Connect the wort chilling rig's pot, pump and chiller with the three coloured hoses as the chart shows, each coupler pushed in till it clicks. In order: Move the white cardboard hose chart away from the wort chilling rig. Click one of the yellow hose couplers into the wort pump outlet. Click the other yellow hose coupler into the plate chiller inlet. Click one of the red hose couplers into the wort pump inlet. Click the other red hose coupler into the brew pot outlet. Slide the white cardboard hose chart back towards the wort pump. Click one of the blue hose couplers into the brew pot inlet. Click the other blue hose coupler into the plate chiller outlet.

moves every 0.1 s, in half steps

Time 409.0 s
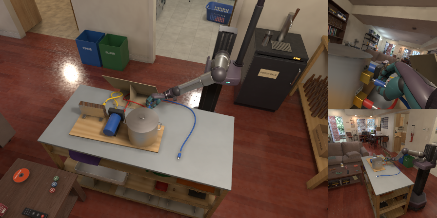C549 R484800515445573458419442505014t515531624i524561625m507561625r490543556l478542551e595721517

hold
R500498496
Rt502523491i498490496m499488494
Rt503526490i498489496m499486493
Rt504529488i498487495m499485492
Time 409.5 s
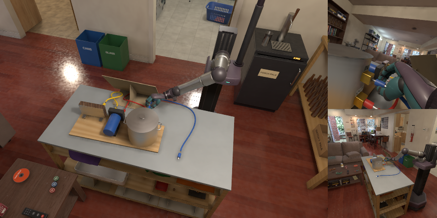C549 R484800514445573459419442505014t514531624i523560624m506560625r490543556l478542551e595721517

Rm499485493
R500500496
R500500489
R499500486
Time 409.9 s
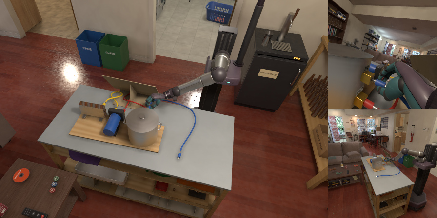C549 R484800514445573459419442505014t513532624i523560624m505560625r490543556l478542551e595721517

R499498481
R498500477
R499500475
R500502472501498508500e518528486
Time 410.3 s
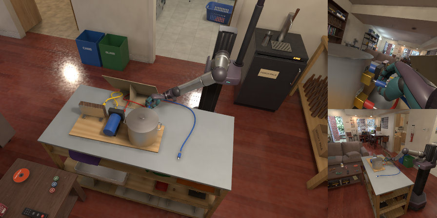C549 R484800514445573460419442506013t511531624i523559624m505560625r490543556l478542551e596721517

R502502471504496520500e532558477
R504504471505496530500
R505506470506496538500
R505508474505496541500
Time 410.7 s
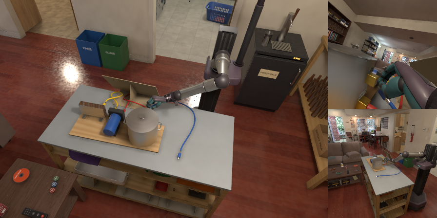C549 R485800509434564461429429502000t514546619i522553622m505552622r490543556l478542551e602731513

R503508492508500542500t504516493i499494498m500492496
R505504496505500541500i499493498m500492497
R502502495505500535500t501492505i502505504m501502504r500497510l501497509
R502502495502500523500t501494504i502504503m501501503
